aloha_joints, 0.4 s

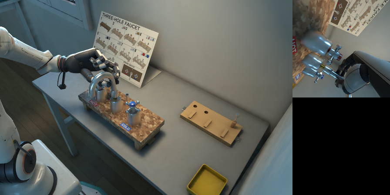R joints -42 8 128 -122 115 12, 482 9 240, -4 -100 -6, 100 -4 3, 16, tips 22 45 177, 35 83 179, 9 83 177, -14 61 79, -31 60 72. Torso joints 392. Base. Camera 86 -519 777, 54 47 -70, 66 -76 -1
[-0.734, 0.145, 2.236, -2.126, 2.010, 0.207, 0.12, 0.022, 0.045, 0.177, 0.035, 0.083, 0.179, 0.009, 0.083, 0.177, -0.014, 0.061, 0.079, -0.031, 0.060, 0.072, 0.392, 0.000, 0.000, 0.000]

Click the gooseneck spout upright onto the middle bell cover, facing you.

[-0.733, 0.164, 2.242, -2.120, 2.003, 0.234, 0.01, 0.026, 0.082, 0.162, 0.030, 0.064, 0.170, 0.008, 0.068, 0.170, -0.014, 0.062, 0.079, -0.031, 0.059, 0.072, 0.392, 0.000, 0.000, 0.000]
